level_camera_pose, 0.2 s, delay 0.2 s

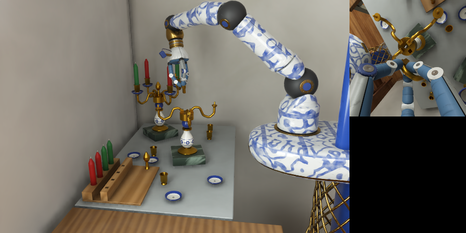R 20 276 1305, 11 93 -35, -30 37 88, 4, tips 0 -18 146, 4 3 146, -7 4 147. Base. Camera 1395, -1 30 95, 100 3 0
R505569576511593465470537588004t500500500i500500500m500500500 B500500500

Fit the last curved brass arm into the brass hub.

R509581580500593464498536593000t500504498i494496496m506495496
